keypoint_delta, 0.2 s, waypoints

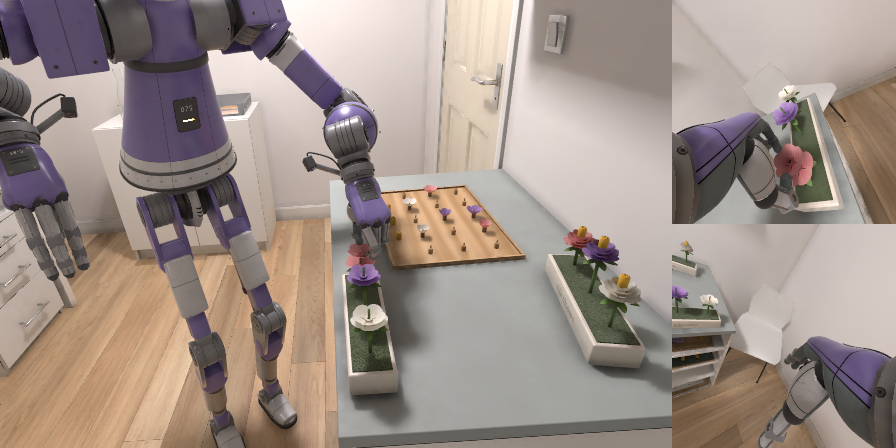R -377 269 485, 0 100 0, 61 0 -79, 96, tips 15 -12 123, 21 106 124, 4 106 125, -13 107 122. L 29 426 677, 0 100 0, -34 0 94, 21, tips 16 -22 106, 17 -71 108, 6 -44 68, -11 -41 60. Base. Camera 542, -3 47 88, 100 6 0

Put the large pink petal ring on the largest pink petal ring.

R500500500 L500506500502500496498500504t500499499i500503499m500500500r500500500 B500500500
